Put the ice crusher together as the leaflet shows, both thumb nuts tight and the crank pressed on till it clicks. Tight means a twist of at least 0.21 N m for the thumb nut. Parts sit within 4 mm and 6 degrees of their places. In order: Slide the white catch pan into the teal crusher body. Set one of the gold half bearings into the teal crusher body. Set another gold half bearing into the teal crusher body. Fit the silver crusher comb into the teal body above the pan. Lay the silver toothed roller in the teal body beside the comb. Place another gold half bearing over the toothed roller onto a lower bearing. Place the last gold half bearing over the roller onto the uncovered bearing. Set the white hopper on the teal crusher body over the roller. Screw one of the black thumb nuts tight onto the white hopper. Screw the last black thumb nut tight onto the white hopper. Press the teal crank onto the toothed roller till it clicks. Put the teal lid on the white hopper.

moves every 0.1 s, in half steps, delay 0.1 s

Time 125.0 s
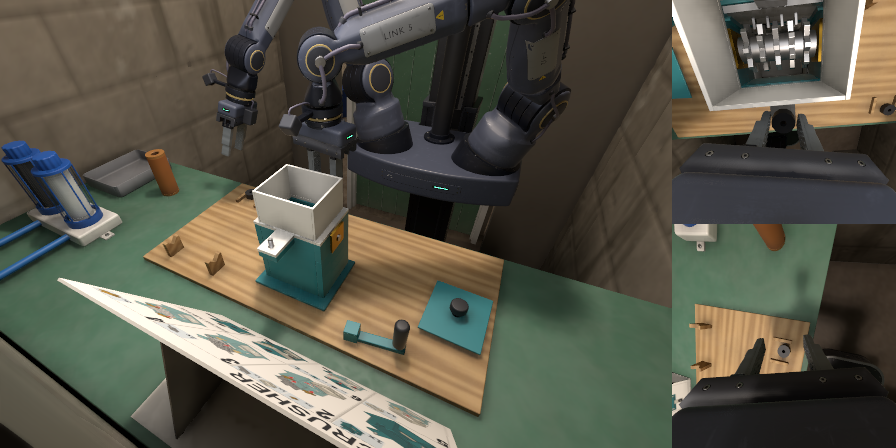C539 R430595442469594487523521595054e489485489 L493586384499600499410500544037e568504390

L503498500500380500500
L503498500500380500500
L503498503500380503500
L502498501500410503500
L502498501500456500500
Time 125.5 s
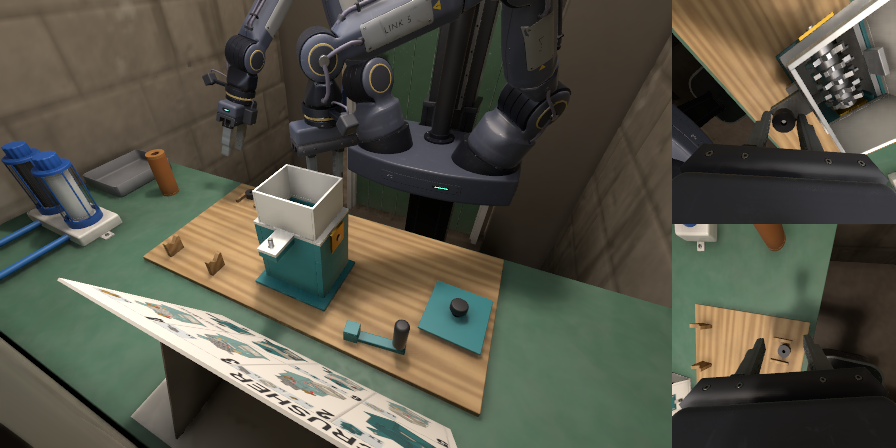C539 R430595442469594487523521595054e489485489 L493586384500600499412499453037e566501397

L503500500
hold
hold
hold
L502498501499500502463
hold
